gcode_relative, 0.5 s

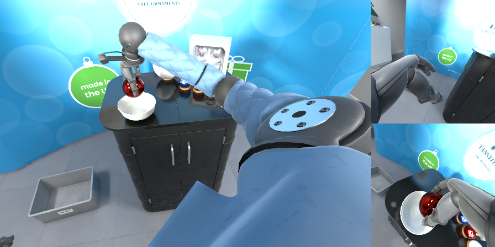R 579 -417 1100, -5 3 -100, 89 -46 -6, 73, tips 17 4 125, 28 93 125, 6 95 124, -14 44 56. L 500 111 895, 10 -80 -59, -99 -1 -16, 62, tips 17 -7 123, 27 -86 125, 6 -86 125, -16 -87 121. Head -54 44. Camera 81 -67 1471, 42 -58 -70, -81 -59 0

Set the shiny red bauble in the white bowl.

T1 G91 G1 X2.3 Y-5.1 Z-28.1 A-0.1 B0.2 C-0.4 S57.9
T2 G91 G1 X0.0 Y0.0 Z0.0 A0.0 B0.0 C0.0 S62.2
